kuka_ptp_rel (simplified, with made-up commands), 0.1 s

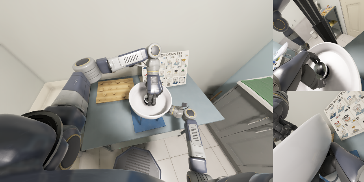R joints 58 10 -63 87 92 -74 -2, 403 6 138, -42 90 -14, 91 42 0, 13, tips 15 28 124, 16 67 125, 7 45 62, -10 43 56, -22 42 51. L joints 13 86 -80 71 120 -104 -96, 402 12 233, 0 0 -100, 94 34 0, 61, tips 15 -9 124, 24 -85 125, 6 -85 126, -10 -42 57, -22 -41 51. Torso joints 624. Base. Head 13 52. Camera 107 17 658, 60 14 -79, 23 -97 0

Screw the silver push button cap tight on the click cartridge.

R: PTP_REL {A1 0.01, A2 -0.09, A3 -0.02, A4 -0.21, A5 -0.02, A6 0.01, A7 -0.27}
R: GRIP(0.4)
L: PTP_REL {A1 2.73, A2 -0.58, A3 0.16, A4 2.89, A5 -0.27, A6 4.00, A7 5.81}
L: GRIP(66.1)
L: SET_thumb({thumb_x 0.0, thumb_y 1.2, thumb_z 0.0})
L: SET_index({index_x 0.0, index_y -1.5, index_z 0.0})
L: SET_middle({middle_x 0.0, middle_y -1.3, middle_z 0.0})
L: SET_ring({ring_x 0.1, ring_y -0.3, ring_z 1.6})
L: SET_little({little_x 0.4, little_y 0.4, little_z 1.9})
SET_torso({t1 1.5})
